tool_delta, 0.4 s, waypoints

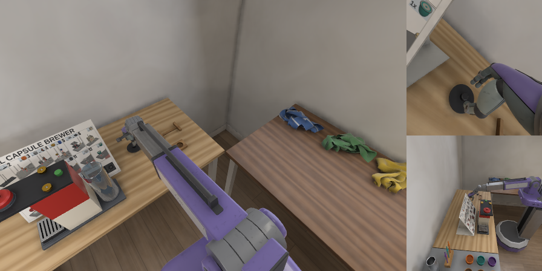R -395 825 685, 0 100 0, -68 0 73, 44, tips 15 18 122, 23 77 123, 6 77 123, -9 32 78, -18 32 70. Base. Camera 894, 0 75 66, 100 0 0

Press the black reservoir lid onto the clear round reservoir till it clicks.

R498501509500500500500t500500500i500500500m500500500r500499499l500501501 B500500500
